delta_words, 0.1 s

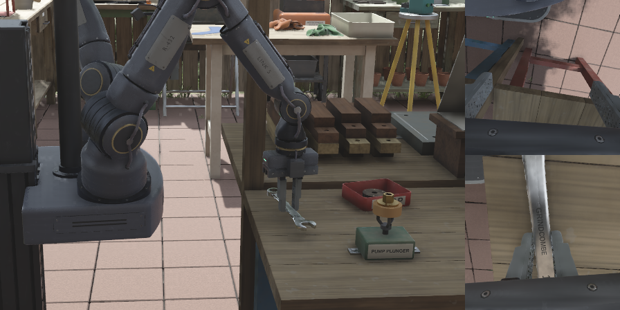R 134 584 1553, 1 100 0, 97 -1 26, 19. L -149 364 1929, 0 100 0, -20 0 98, 110. Base. Camera 629, 1 29 96, 100 -2 0

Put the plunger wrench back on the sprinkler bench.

R left 2 down 21 tipaway 0 close 19 L tipaway 0 B500500500
